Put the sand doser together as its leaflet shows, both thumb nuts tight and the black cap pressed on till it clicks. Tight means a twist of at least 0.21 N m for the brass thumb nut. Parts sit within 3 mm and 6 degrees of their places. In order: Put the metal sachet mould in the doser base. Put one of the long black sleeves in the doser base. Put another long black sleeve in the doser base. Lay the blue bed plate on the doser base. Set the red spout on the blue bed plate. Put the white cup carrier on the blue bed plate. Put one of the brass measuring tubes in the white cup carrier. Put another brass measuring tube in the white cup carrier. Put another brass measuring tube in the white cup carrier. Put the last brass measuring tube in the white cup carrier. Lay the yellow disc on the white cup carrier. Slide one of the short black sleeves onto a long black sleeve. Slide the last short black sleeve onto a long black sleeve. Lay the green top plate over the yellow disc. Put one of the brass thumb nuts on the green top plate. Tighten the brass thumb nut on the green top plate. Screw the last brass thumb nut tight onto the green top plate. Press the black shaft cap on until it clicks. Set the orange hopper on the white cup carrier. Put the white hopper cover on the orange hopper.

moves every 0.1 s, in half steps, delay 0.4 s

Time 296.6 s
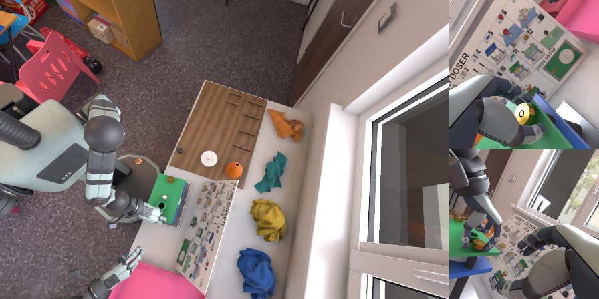C569 R438710222528576559583450525050t513508605i520571605m505571605r492534555e347649192 L453721253501600500406501535033t512482604i520437605m505435606r492466555e436621302

L493498562t493494500
L464500531t494492499
L451500488
L455500453t499499500e472514461
L475500436e485522466
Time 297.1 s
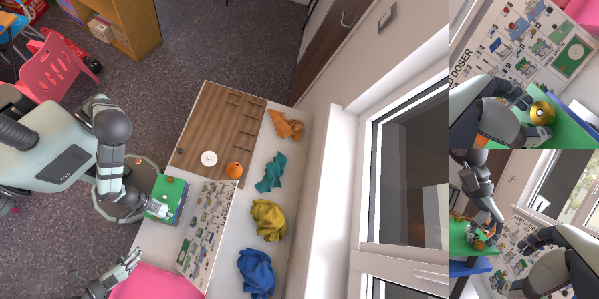C569 R438709222528575559583450525050t513508605i520571605m505571605r492534555e347649192 L459721260501600500406501535034t515486605i520439605m505439605r492466555e442620307

L499502442t501501500i501510499
L528500476m501508499
L548498516i500501500m500503500
L541498551m500501500
L521500568t498499500m500499500
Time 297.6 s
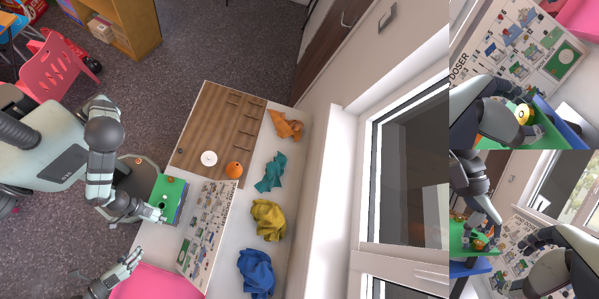C569 R438710222528576559583450525050t513508605i520571605m505571605r492534555e347649192 L453721253501600500406501535033t512482604i520437606m505435606r492466555e436621302

L494500561t493495500
L464498531t493492500
L451498488t497496500
L455500453t499499500
L475500436m499504499
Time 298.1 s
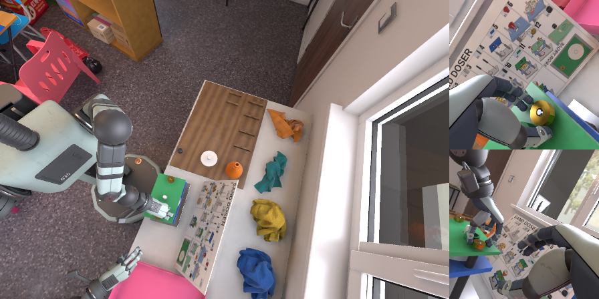C569 R438709222528575559583450525050t513508605i520571605m505571605r492534555e347649192 L459721260501600500406501535034t515486605i520439605m506439605r492466555e442621307

L499502442t501501500i501510499
L526502475m501508499
L548500516i500501500m501503500
L543498550i500499500m501500500
L521498568m500499500
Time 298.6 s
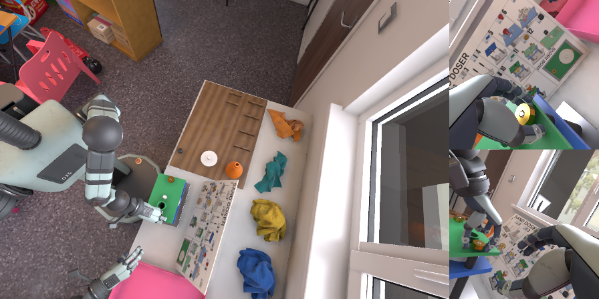C569 R438710222528576559583450525050t513508605i520571605m505571605r492534555e347649192 L453721253501600500406501535033t512482605i520438606m505435606r492466555e436621302

L493500562t493495499
L464498531t493492499e490494497
L451498488
L455500453t498499500
L475502436t501501500
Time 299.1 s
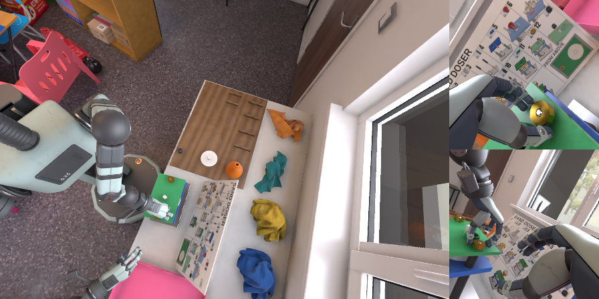C569 R438709222528575559583450525050t513508605i520571605m505571605r492534555e347649192 L459721260501600500406501535034t515486605i520439605m506439605r492466555e441620306

L499502442t501501500i501510499m500504499
L526500475i500505500m501508499
L549498515i500501500
L543500550m500501500
L521500568m500499500
